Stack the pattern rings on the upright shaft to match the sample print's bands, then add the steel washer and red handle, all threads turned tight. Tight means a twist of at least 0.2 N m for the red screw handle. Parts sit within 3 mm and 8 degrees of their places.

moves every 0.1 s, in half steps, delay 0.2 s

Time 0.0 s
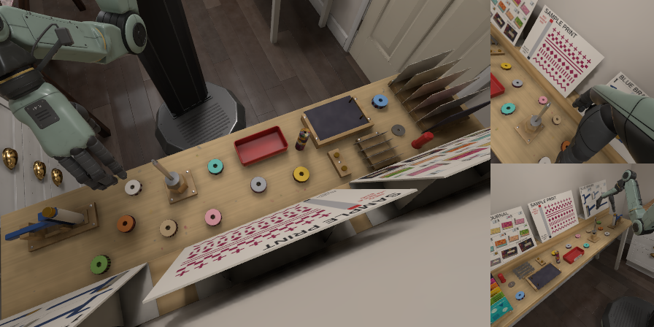C569 R419617305500600500555500416115t519487648i527625649m505626650r484626645e413616390

hold
B501500502
B503500508
B506500517
B510500526
R504500499 B513500533
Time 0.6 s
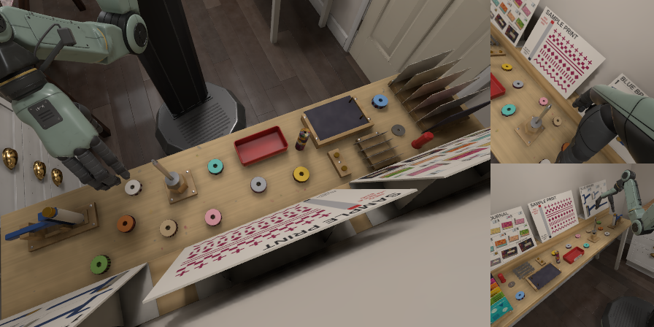C569 R422617304500600500556500417115t519487648i527625649m505626650r484626645e414616390

B515501540
B518501547
R502500500 B520501551
B522501555
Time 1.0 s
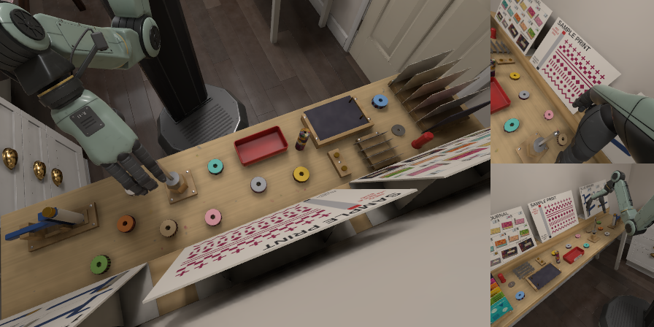C569 R442617301500600500565500424115t519487648i527625649m505626650r484626645e424616386

B523501560
R502500502 B524501563
B525502564
B525502565
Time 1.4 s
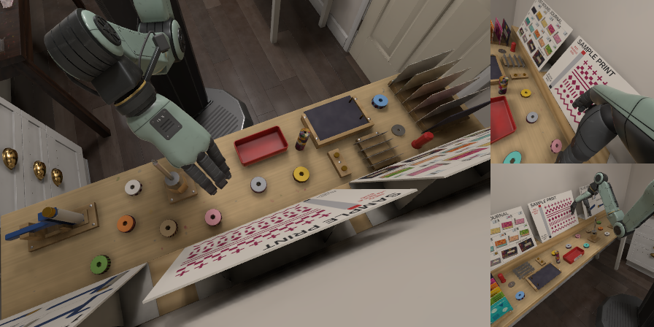C569 R475617301500600500578500437115t519487648i527625649m505626650r484626645e442616381

B524502563
B524502560
B523501557
B521501554
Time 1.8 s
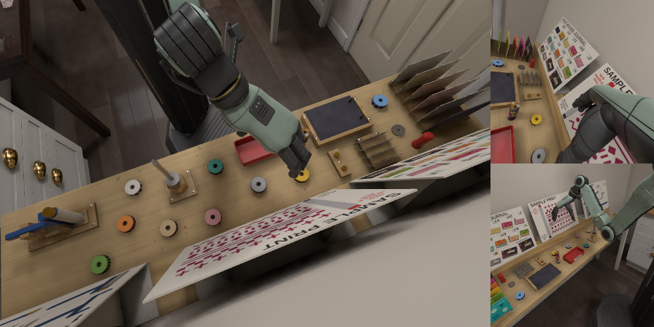C569 R516617309500600500590500456115t519487648i527625649m505626650r484626645e468616380

B519501551
B517501545
B515501538
R498498498 B512501530
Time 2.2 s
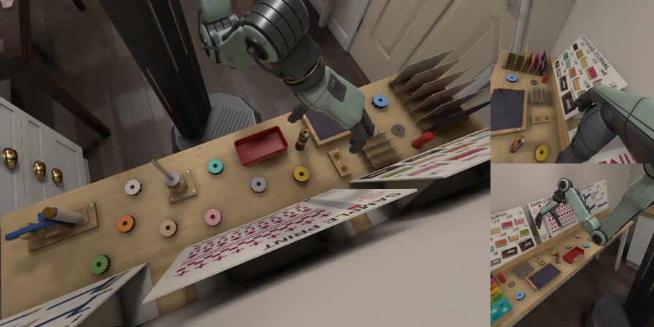C569 R541617319500600500595500469115t519487648i527625649m505626650r484626645e481616381

B509501522
B506500515
R496500499
hold
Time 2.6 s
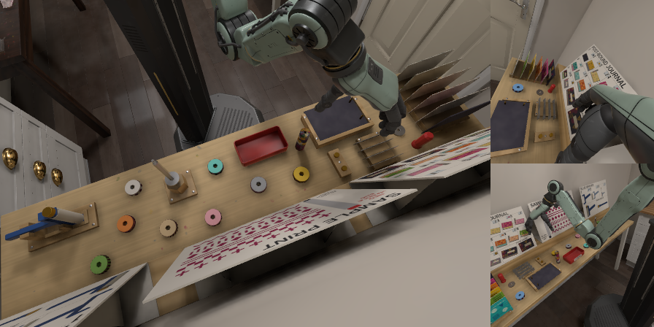C569 R555617326500600500598500478115t519487648i527625649m505626650r484626645e492616384

hold
hold
hold
hold
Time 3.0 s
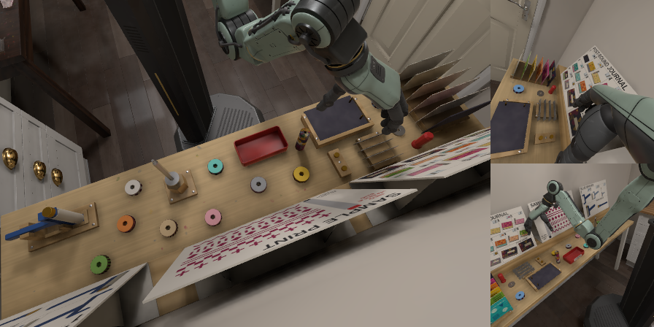C569 R555617326500600500598500478115t519487648i527625649m505626650r484626645e492616384

Ri499500500m500496500
Ri497500500m500472496r500482501
Ri494500500m501440475r500449490
Ri494500499m502438453r502426457
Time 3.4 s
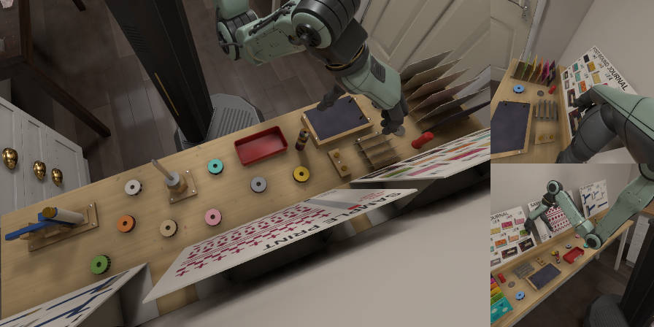C569 R555617326500600500598500478115t519487648i527625649m505623650r484626645e492616384

Rm502460449r503443438
Rm502485469r503475447
Ri499504499r501497474
Rm501498493r500501492
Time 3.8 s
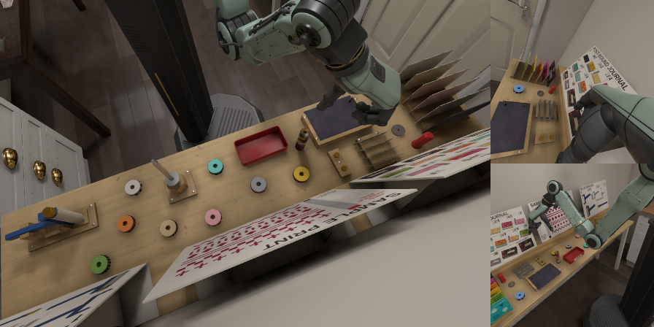C569 R555617326500600500598500478081t520487647i520620650m507555596r486548588e492616384

Rt500501500i499500500
R496506499502506498500t500504501i500493501r500500499
R489514493503514494500t500507501i500489501
R481522491505522489500t500510501i500489500
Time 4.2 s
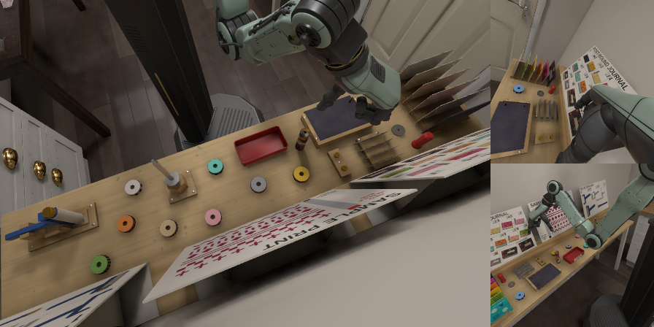C569 R555617326500600500597500477081t520488648i520623649m508553590r486549580e492616384

R474530489506528487500t500511501i500490500
R472534488508530485500t500511500i500490500
R472536488508532485500t500511500i500490500
R472536488508532485500t500510500i500495500
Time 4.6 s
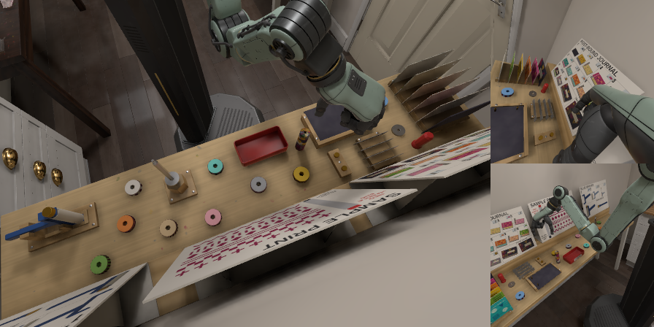C569 R551622324509599504591493460062t520499649i520608650m508553590r487548580e486619389

R474536487508532485500t500504500i500499500
R474536489508532485500t500505500i500492500m500500499r500500499
R472538490506532485500t500498500i500499500m499500500r501500500
R472538490506532485500t500501500i500499500r500500501
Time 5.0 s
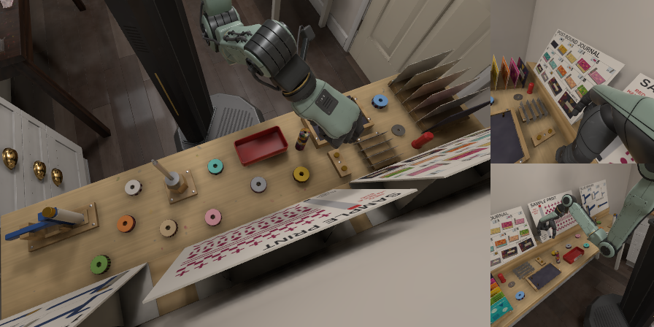C569 R545631321524597507575486435047t520510649i520600650m508553589r487548580e477624402

R474538489508532485500t500502500i500498500r500500501
R474538489508534485500t500514499i501486499m500500498r499500497
R477540491506534485500t500501500i500501500m501500500r500500499
R477540491506532485500t500501500i500504500
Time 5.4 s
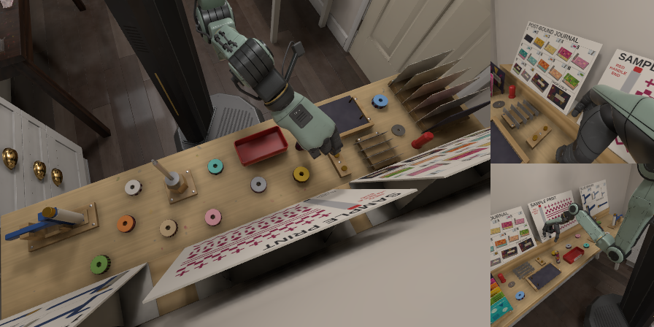C569 R540639319536593506557483420044t520511649i520597650m507553589r487548580e473626410

R479540493508532485500t499495500i499508500r500500502
R479542493508534485500m500500501
R481544493508534485500t500499500
R483544494508532485500
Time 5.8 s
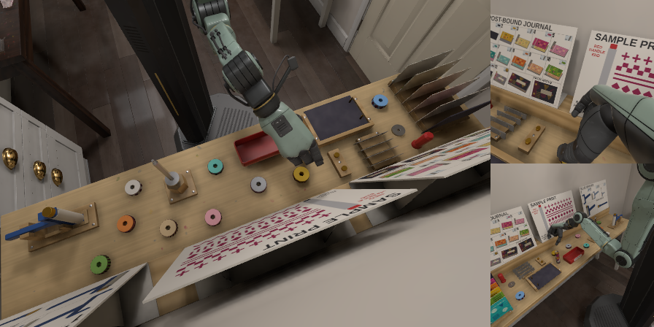C569 R535647317548588501533483407042t519514649i520598650m508553589r487548580e469627420

R483544496506532485500
R486544498506532485500
R490544497508532485500
R494546497508534485500
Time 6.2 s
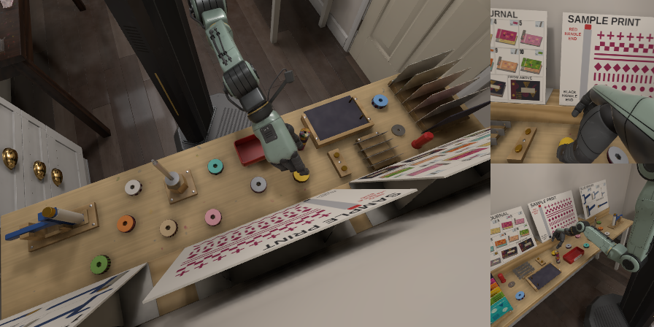C569 R532657315558581493506487401043t520513649i519598650m508553590r486548580e467627429

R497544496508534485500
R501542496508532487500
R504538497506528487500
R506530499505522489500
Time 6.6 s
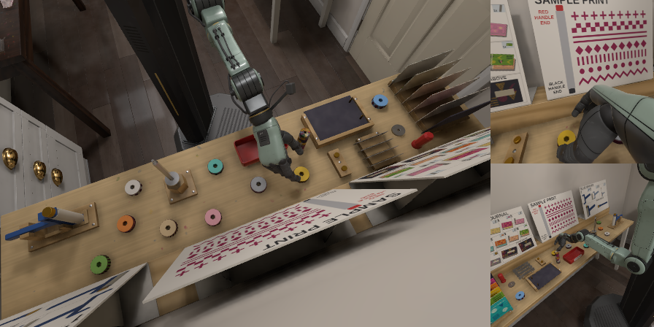C569 R531667314564575483480494402043t520513649i519599650m508553590r486548580e465627433

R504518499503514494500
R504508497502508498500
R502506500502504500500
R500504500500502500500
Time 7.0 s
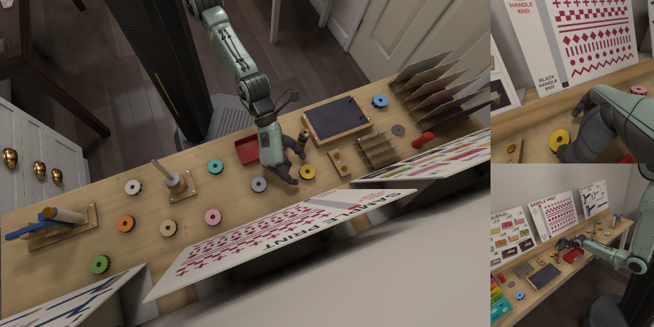C569 R532672313566571476466499406043t520513649i519598650m508553590r486548580e464627434

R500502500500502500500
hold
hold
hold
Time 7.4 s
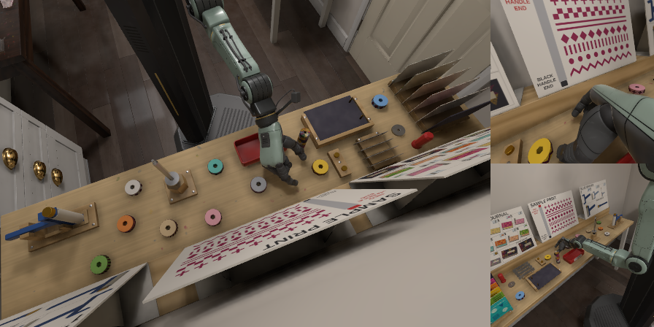C569 R532673313566571475464500407043t520513649i519598650m508553590r486548580e464627433

R500488500500492500500
R500476498500484500500
R504470497500476500500
R508468497500470500500
R514474498500466498500
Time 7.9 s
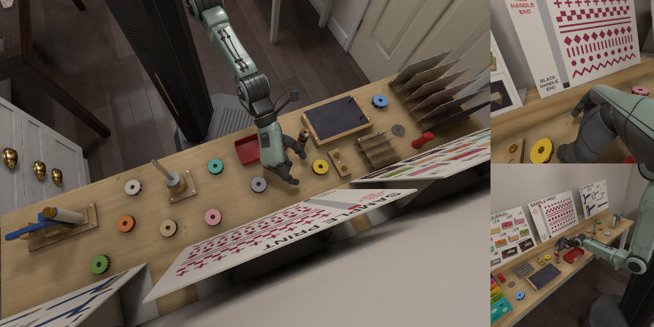C569 R532670313567571479470500405043t520513649i519598650m508553590r486548580e464627433

R520486501500464498500
R531500502500462500500
R537516503500462500500
R539528503500466500500
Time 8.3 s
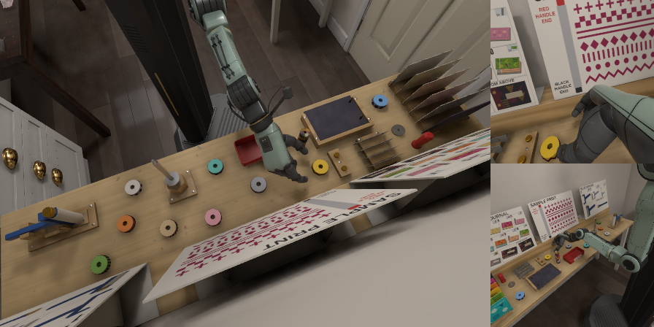C569 R535665314571570496494500400043t520513649i519599650m508553590r486548580e467627428

R539532505502468500500
R531524504502476500500
R518516502500484500500
R510510503500490500500
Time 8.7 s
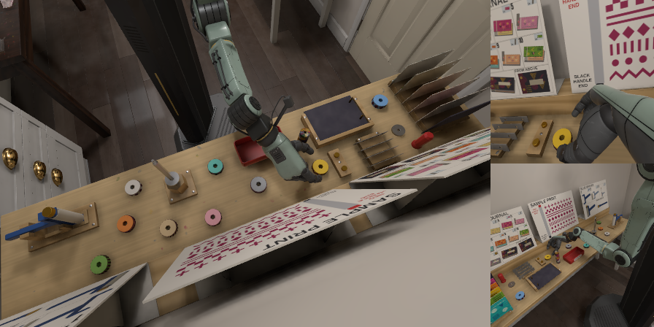C569 R544670315569570515522500402043t520513649i519599650m508553590r486548580e470627417

R506506501
R502504502500498500500
hold
R500502500
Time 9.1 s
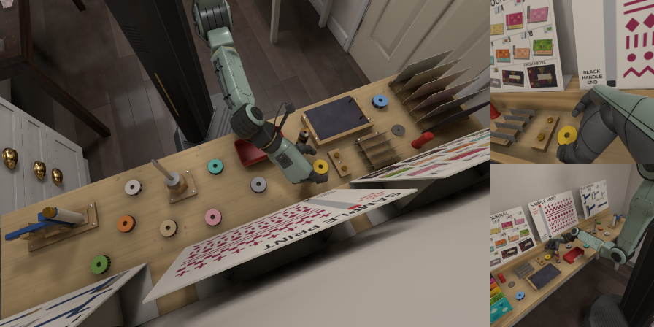C569 R547673316568570521530500405043t520513649i519599650m508553590r486548580e471627413

hold
hold
hold
R504512501t500503500i500496500
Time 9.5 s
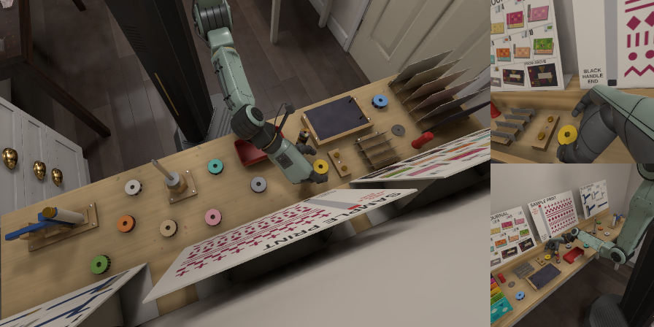C569 R547673316568570522530500405043t520513649i519599650m508553590r486548580e471627413

R508526503t500505500i500495500
R511530505i500495500
R510526503t500504500i500495500
R508520503t500504500i500495500
R504512501t500504500i500496500
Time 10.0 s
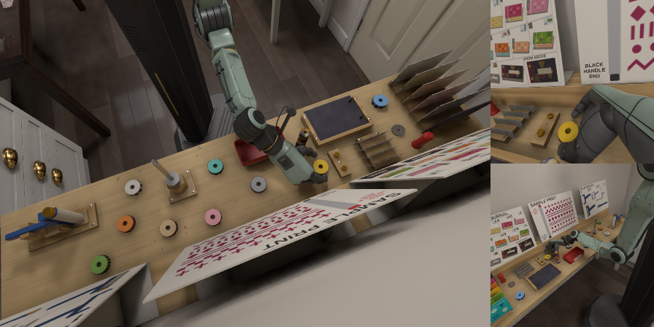C569 R549677316568570522531500405037t520517649i519594650m508553590r486548580e472627413

Rt500504500i500495500
Rt499504500i500496500
Rt499505500i500501500
Rt500506499i501495499m500500499r500500499
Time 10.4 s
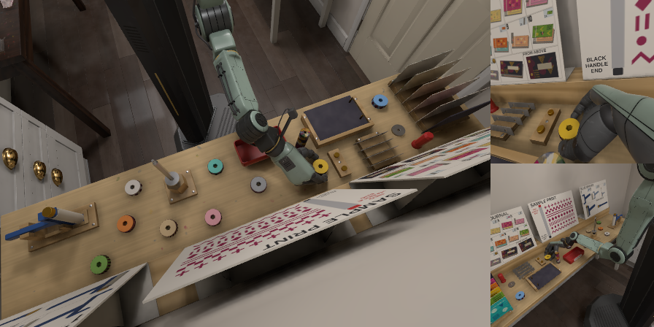C569 R550680317568570522530500405030t520521649i519589650m508553590r486548580e472626412

Rt500512498i501488498m500499496r500500496
Rt500517496i502481496
Rm500500496r500500496
Rt501518497i503482497m500500496r500500497
R500498500m500500496r500500497
R496480501500506500500m500500496r500500497
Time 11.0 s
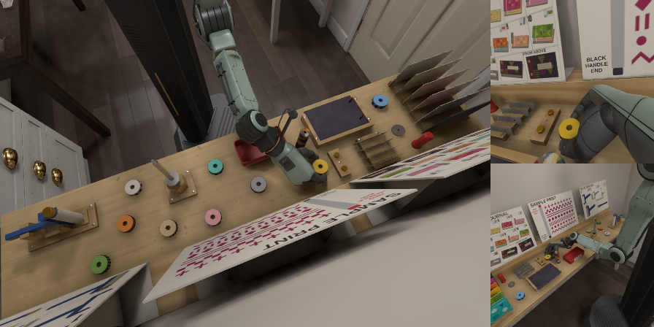C569 R550680317568570522530500405027t520523649i519587649m508552586r486548576e472627412

R488456500500512500500m500500496r500501497
R472438500500516500500
R453430498500518500500i502482496m500500496r500501497
R439430496500520500500
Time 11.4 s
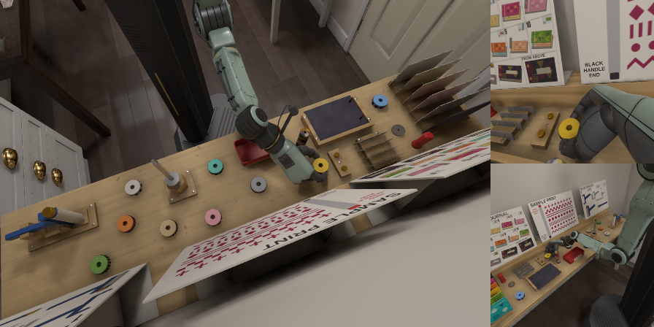C569 R548676316569570518526500403027t520523649i520587650m508552581r486549572e471627415

R430432493500522500500m500501498r500501497
R425436494500522500500
R421440495502522500500m500502499r500502498
R418442493502520500500
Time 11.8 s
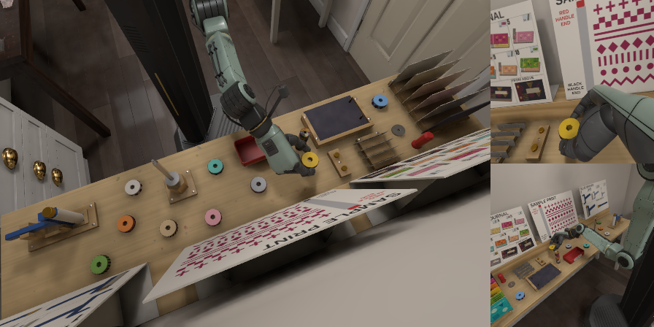C569 R533658315571571505508500400027t520523649i520587650m508553577r486550568e467627426

R418444491500520500500
R416448491500520500500
R414450492500520500500
R412452492500522500500
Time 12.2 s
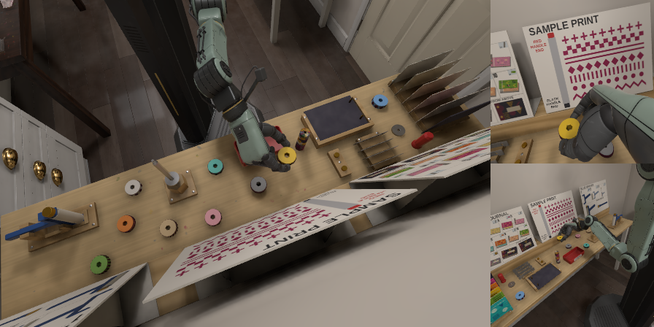C569 R517647313571570495493500400028t520523649i520587650m508554576r486552567e467627430

R412454492500522502500
R412456492500520502500
R410458490500520500500
R408462490502522500500
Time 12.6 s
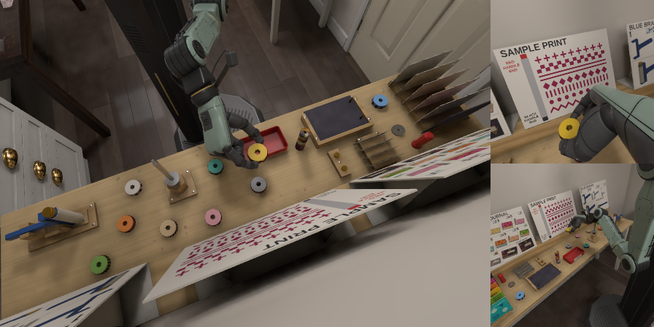C569 R498636311569570483477500403028t520523649i520587650m508554576r486552567e468627432

R408464490502522502500
R408466490500520502500
R406470491500520500500
R404474489500522500500
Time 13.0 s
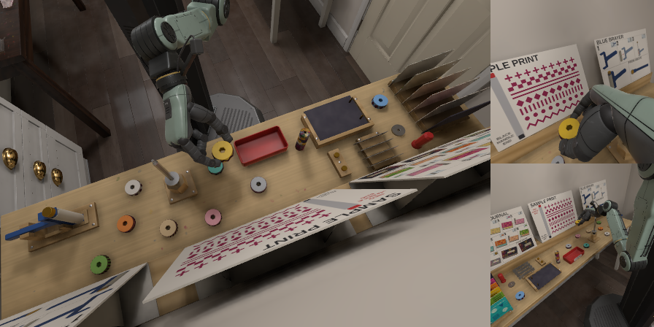C569 R477627309566570472461500408028t520523649i520587650m508554576r486552567e468627428

R406480489500522502500
R410488488500522502500
R418496491500520502500
R439502494500514502500
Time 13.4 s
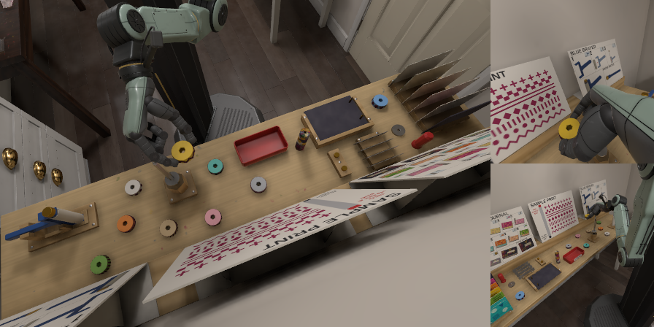C569 R456621306560570462446500416028t520523649i520587650m508554576r486552567e466627423

R461506495500508500500
R477506497500504500500
R488502498500504502500
hold
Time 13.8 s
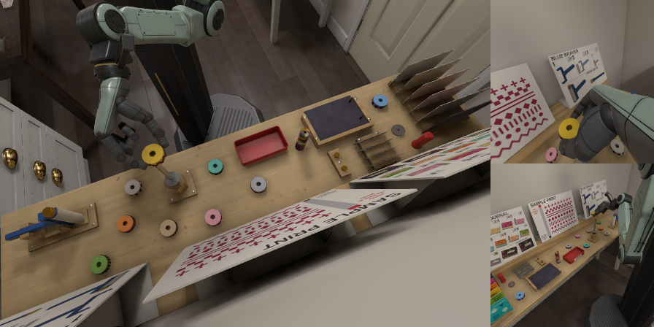C569 R442621305556570456438500422028t520523649i520587650m508554576r486552567e464627420

R498500500
hold
hold
hold
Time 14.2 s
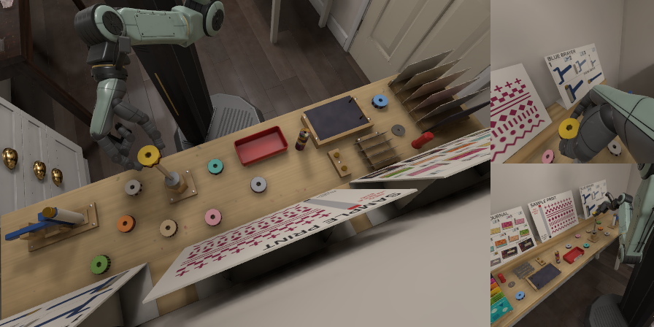C569 R440621305555571455436500423028t520523649i520587650m508554576r486552567e464627419

R500506500
R500514500500502500500
R500522500
R500526500
R500528500
R500528500
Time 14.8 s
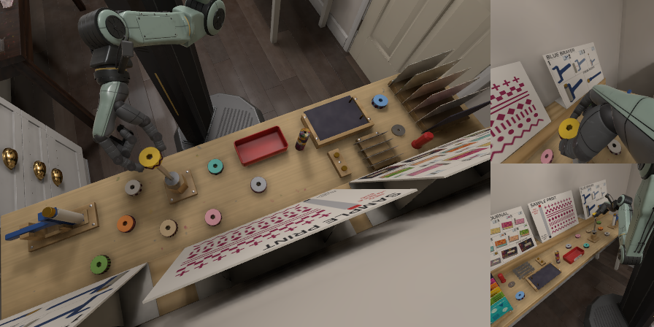C569 R440625304554571454436500424028t520523649i520587650m508554576r486552567e465627421

R500538500
R500550500
R500562500
R500572502
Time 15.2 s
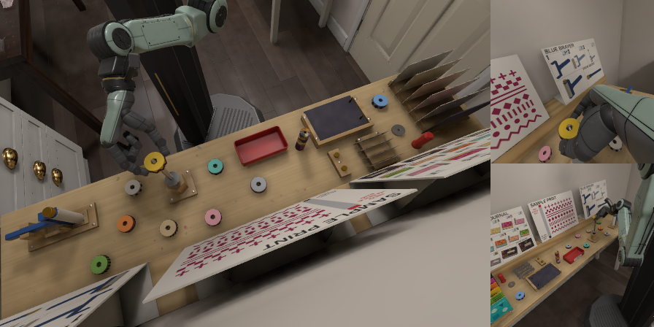C569 R440631304554571454436500423028t520523649i520587650m508554576r486552567e466627424

R500576502
R500574500
R500562500
R500546502
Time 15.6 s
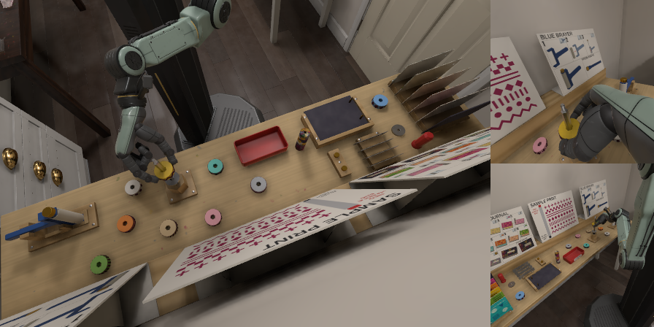C569 R440647304554570454436500423028t520523649i520587650m508554576r486552567e469627428

R500528502
R500514500
R500506500
hold
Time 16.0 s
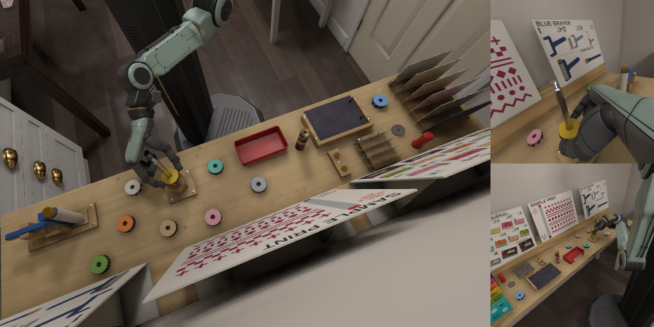C569 R440658304554570454436500424028t520523649i520587650m508554576r486552567e470627429

hold
R500500500t501509499i501491499
R500502500t501500500i500499500
Rt500499500i500501500
R502500500
Rt500499500i500501500
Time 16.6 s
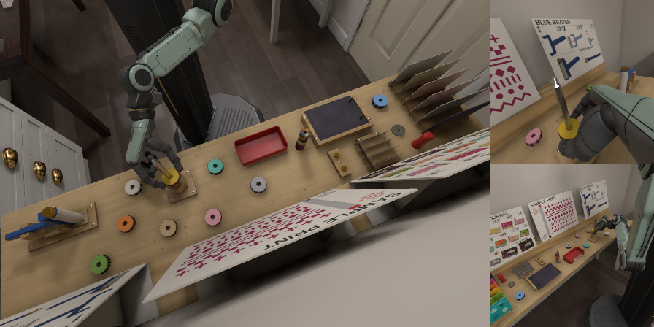C569 R439659304554570454435500424030t521522649i519589650m508554576r486552567e470627429

hold
Rt500495500i500505500m500500501r500500501
Rt499493500i500509500m500499506r500498505
Rt499493500i500509500m500500507r500499506
Rm500500507r500499506
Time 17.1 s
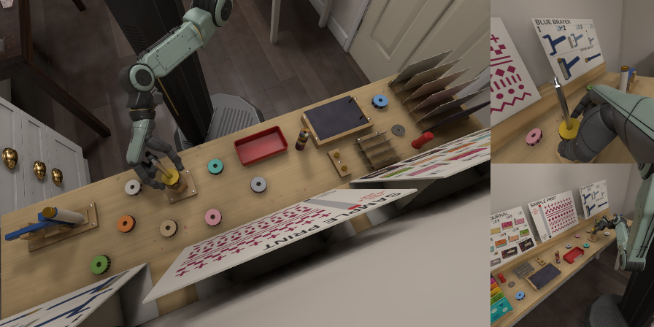C569 R440659304554571454435500424035t520519649i519592650m508554576r486552568e470627429

Ri500502500m500500507r500499506
R496498503500502500500r500499506
R489496510500508500500m500499505r500498505
R480494517500516500500
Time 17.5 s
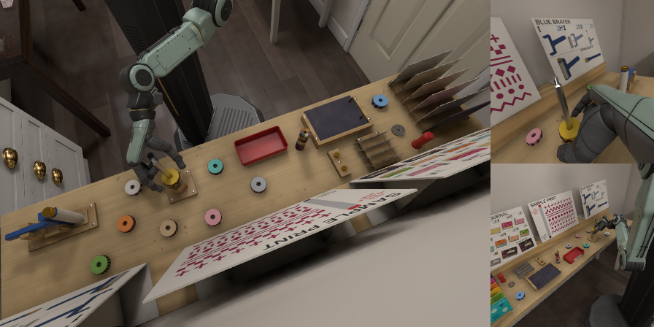C569 R440659304554571454435500424044t519513649i519599650m508553586r486550576e470627429

R471494522500524500500
R465494523500530500500
R460498520500534500500
R458504516500536500500
